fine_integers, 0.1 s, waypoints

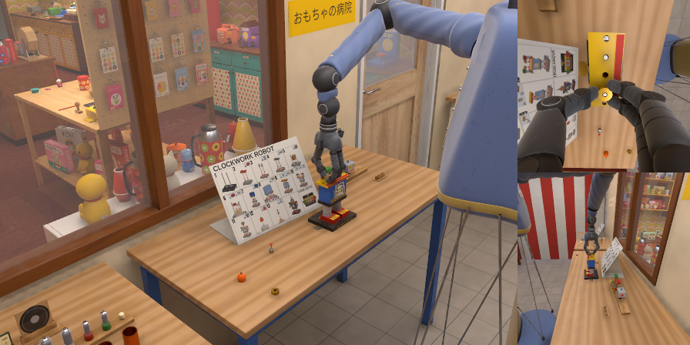R 592 -211 198, 1 0 -100, -93 36 -1, 12, tips 0 -19 175, 15 14 178, -15 17 177. Base. Camera 20 1373 1000, 43 -80 -42, -89 -46 -5
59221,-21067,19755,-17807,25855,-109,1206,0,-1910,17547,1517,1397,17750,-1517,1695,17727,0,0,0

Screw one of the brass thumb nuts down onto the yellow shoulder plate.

59256,-20760,19742,-6891,30587,-57,0,0,-785,17102,1517,485,17408,-1517,994,17425,12,13,9
